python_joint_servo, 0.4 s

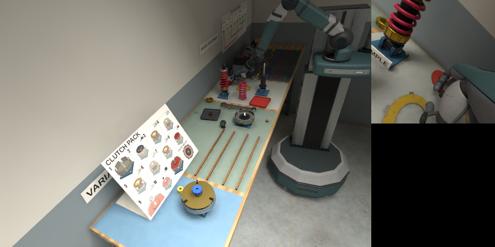R joints 96 47 112 -20 2, 20 -556 31, 2 -6 -100, -13 -99 6, 17, tips 17 25 106, 17 69 107, 6 44 74. Torso joints 667. Base. Camera 1515 -279 809, -72 -36 -59, -36 92 -13
arm.servo_j([1.672, 0.828, 1.963, -0.351, 0.041])
arm.gripper.move(0.017)
arm.move_thumb(0.017, 0.025, 0.106)
arm.move_index(0.017, 0.069, 0.107)
arm.move_middle(0.006, 0.044, 0.074)
torso.move(0.667)
base.move(0.000, 0.000, 0.000)

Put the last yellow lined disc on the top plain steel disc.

arm.servo_j([1.676, 0.901, 1.939, -0.407, 0.153])
arm.move_index(0.016, 0.069, 0.107)
